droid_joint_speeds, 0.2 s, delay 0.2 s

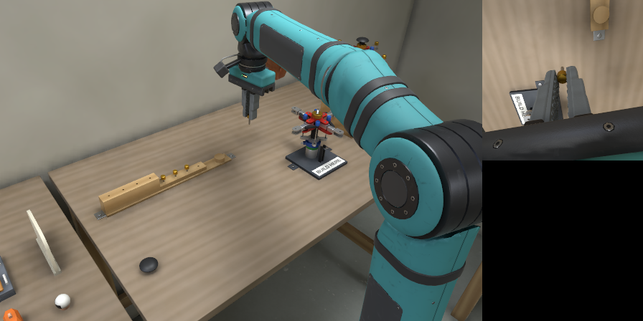R joints 20 0 92 1 87 65, 623 -205 1029, 0 1 -100, 100 8 0, 11. Camera 0 378 1499, 60 -54 -59, -66 -76 2

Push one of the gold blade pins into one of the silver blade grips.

[0.28, -0.04, 0.08, 0.00, -0.04, -0.21, 1.00]
